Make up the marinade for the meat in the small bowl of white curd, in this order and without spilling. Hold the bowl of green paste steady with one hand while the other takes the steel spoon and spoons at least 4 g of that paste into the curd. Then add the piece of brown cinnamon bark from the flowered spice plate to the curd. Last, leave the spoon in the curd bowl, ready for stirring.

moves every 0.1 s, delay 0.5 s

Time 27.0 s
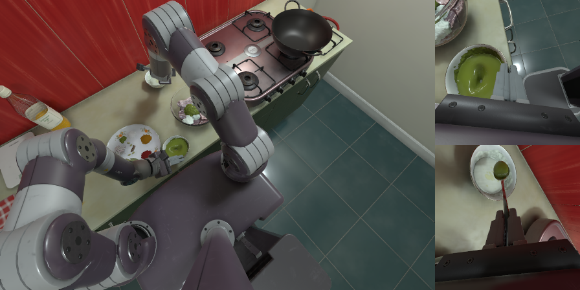C568 R438670407484573566490432573009e473568341 L461685309560568543533528410004e428577276

R501508501504496497500
R504505504505495496500
R506501506506493496500
R506498507507492495500
R507497507506494496500
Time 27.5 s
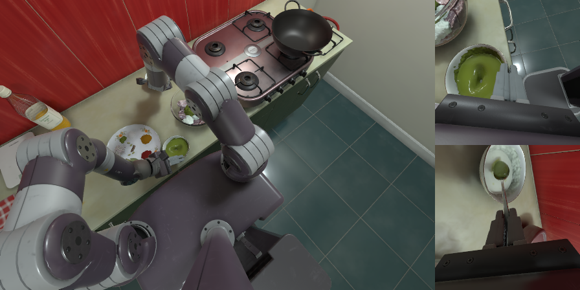C569 R436676407487569571471429564009e468575341 L461685309560568543533528410004e429577276

R507497507505496497500
R507494507
R506492506
R505488504
R503484502
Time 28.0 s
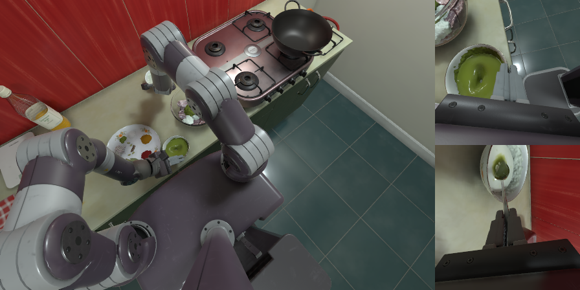C569 R438677410483562576459425552009e469578343 L461685309560568543533528410004e428577276

R500480499500501501500
R499480495499501503500
R500482491497503507500
R502487489494505513500
R505494486491508519500
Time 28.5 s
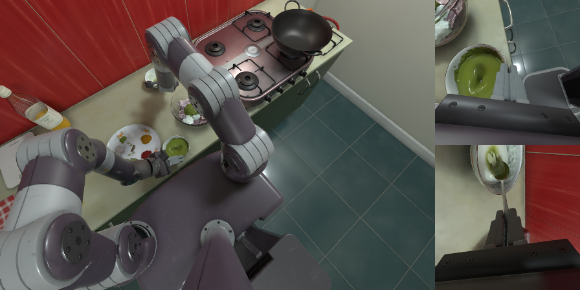C569 R440672413483561578457424550009e472575344 L461685309560568543533528410004e428577276

R506499485490510522500
R506501483489511524500
R505502483489511525500
R503502482489511525500
R502502481489511525500
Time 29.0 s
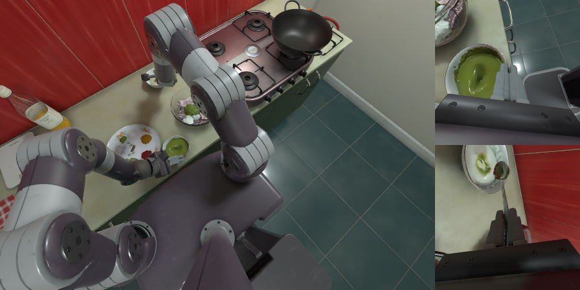C568 R441665408476564573479423560009e475567341 L461685309560568543533528410004e428577276

R502502479488510524500
R503501476488508522500
R506499471488504518500
R511499465489499513500
R516498459489494508500
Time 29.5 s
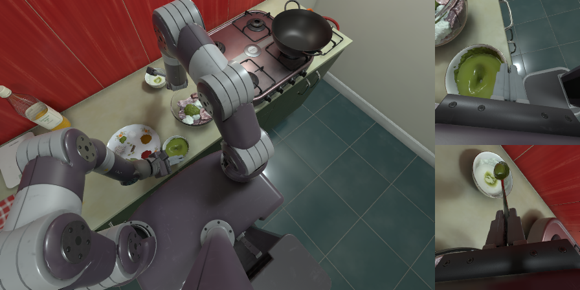C568 R443666399461564566524438574009e480565341 L461685309560568543533528410004e428577276

R520497456488491504500e521485500
R522496453488488502500e521484502 Le500500501
R523497452488488501500
R523499452489488500500
R523500451489487499500
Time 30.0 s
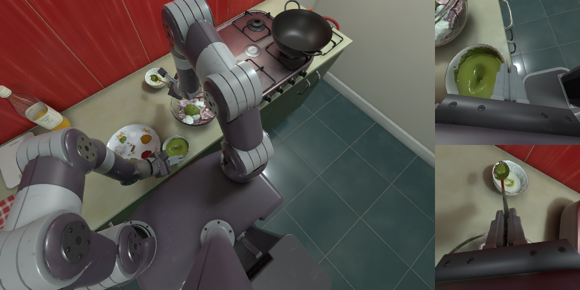C568 R449666381446566552537463585009e487561340 L461685309560568543533528410004e428577276

R522500452489487498500
R521501453489488497500
R522502453490488496500
R521503456491488494500
R520504464496487491500
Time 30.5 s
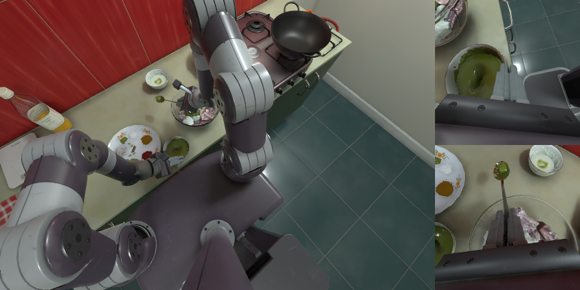C568 R459667359437573528520480596009e497556340 L460687309560568543533528410004e428579276

R519505471501486487500
R517506477506485483500
R515506482509486482500
R511505487508489485500
R507503491506492489500
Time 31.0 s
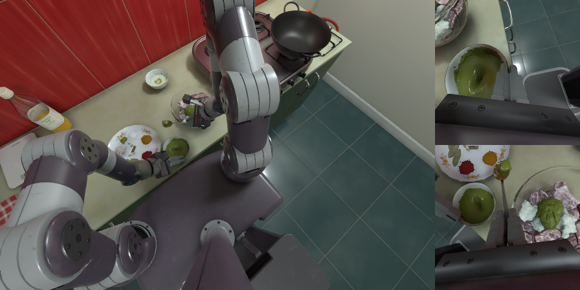C568 R470668336441581503498495600009e504553339 L460687309560568543533528410004e428579276

R504501496503496494500
R502500498501498498500
hold
hold
hold
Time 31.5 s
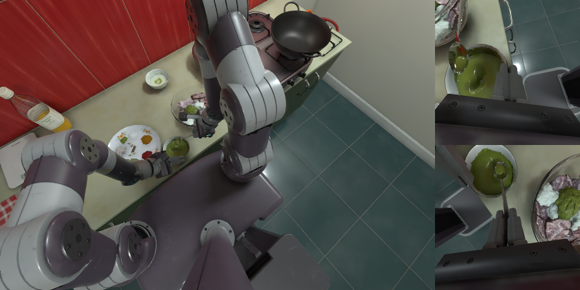C568 R477671328463593503474486596009e498548329 L460687309560568543533528410004e428579276

hold
hold
hold
hold
hold
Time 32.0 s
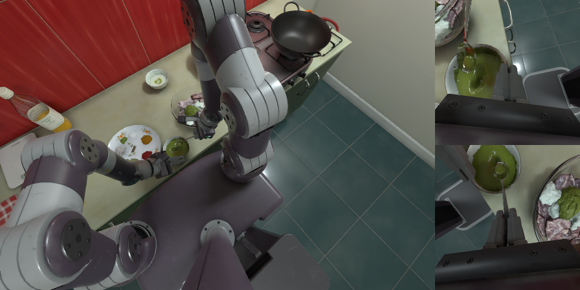C568 R477671328465594503472486595009e497548328 L460687309560568543533528410004e428579276

hold
hold
hold
hold
hold
